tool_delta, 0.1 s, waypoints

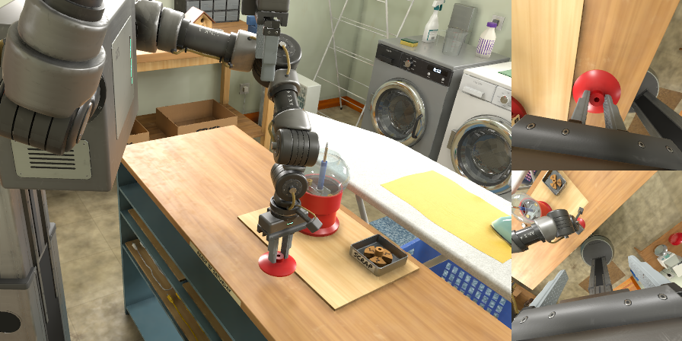R 35 248 823, 0 100 0, 7 0 -100, 110. L 117 748 939, 0 100 0, -83 0 -56, 25. Base. Camera 828, 4 49 87, 100 -8 0

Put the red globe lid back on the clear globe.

R500500500 L497482475501500501495 B501500500
